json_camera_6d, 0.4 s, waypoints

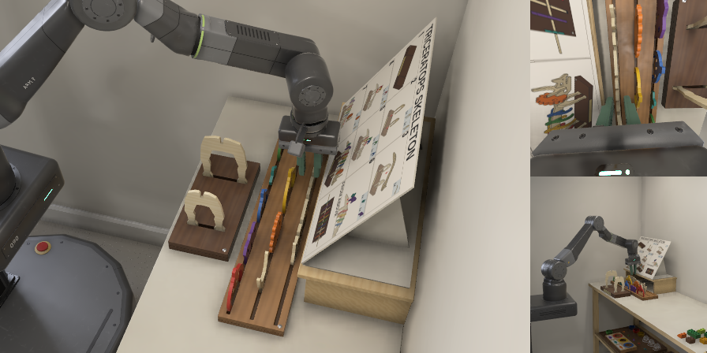R 89 -15 1267, 6 66 75, -97 -13 19, 19. Camera 1072, 0 -65 -76
{"arm": {"position": [0.089, -0.015, 1.267], "rotation": [-0.224, 0.738, -0.637, -0.973, -0.130, 0.191], "gripper": 0.019}}

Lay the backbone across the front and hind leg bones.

{"arm": {"position": [0.091, 0.009, 1.296], "rotation": [-0.255, 0.732, -0.631, -0.965, -0.148, 0.218], "gripper": 0.019}}
